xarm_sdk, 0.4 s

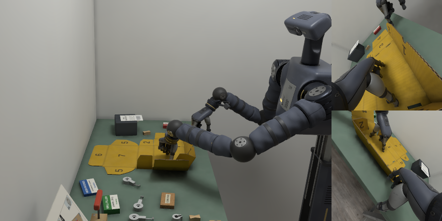R 436 -245 895, 0 0 -100, 92 38 0, 53, tips 15 0 124, 15 93 125, 6 43 74, -10 40 66, -21 39 60. L 596 -33 862, 11 0 -99, -8 100 -1, 74, tips 14 15 122, 14 -105 124, 6 -44 74, -10 -40 66, -21 -39 60. Base. Camera 678 1526 1678, -4 -94 -35, -100 2 4
right.set_servo_cartesian([436.4, -244.7, 894.7, 179.7, 0.0, 112.6])
right.set_gripper_position(468)
right.move_thumb(15.0, 0.3, 124.3)
right.move_index(15.3, 92.7, 125.3)
right.move_middle(6.0, 43.5, 74.2)
right.move_ring(-10.0, 40.0, 66.2)
right.move_little(-21.4, 39.1, 59.7)
left.set_servo_cartesian([596.1, -33.1, 861.9, -179.4, 6.5, -175.5])
left.set_gripper_position(655)
left.move_thumb(13.9, 14.7, 122.0)
left.move_index(14.2, -105.1, 123.8)
left.move_middle(6.4, -43.6, 73.9)
left.move_ring(-9.8, -39.8, 65.7)
left.move_little(-21.4, -38.6, 59.5)
base.move(0.0, 0.0, 0.0)

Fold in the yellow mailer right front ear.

right.set_servo_cartesian([490.7, -234.2, 909.2, 179.7, 0.1, 109.6])
right.set_gripper_position(470)
right.move_thumb(15.0, 0.8, 123.9)
right.move_index(15.3, 92.9, 125.2)
right.move_middle(6.0, 43.6, 74.6)
right.move_ring(-10.0, 40.0, 66.6)
right.move_little(-21.0, 38.7, 59.1)
left.set_servo_cartesian([596.5, -31.2, 849.3, -180.0, 5.9, -175.6])
left.set_gripper_position(521)
left.move_thumb(16.0, 9.0, 124.1)
left.move_index(16.4, -106.1, 123.8)
left.move_middle(6.4, -43.1, 73.7)
left.move_ring(-9.8, -39.7, 65.7)
left.move_little(-21.2, -38.7, 59.6)
